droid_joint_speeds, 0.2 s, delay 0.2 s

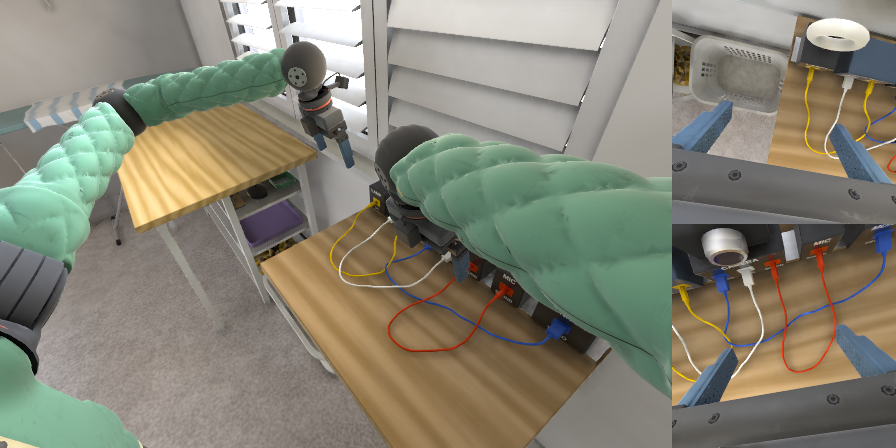R joints 113 11 -106 104 -87 69 -104, 688 195 162, 27 8 -96, 29 -96 0, 110. L joints 126 84 -113 119 89 -91 50, 627 545 202, 20 6 -98, 28 -96 0, 110. Torso joints 539. Camera 459 -151 575, 16 76 -64, 95 -30 -12

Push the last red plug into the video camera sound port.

done
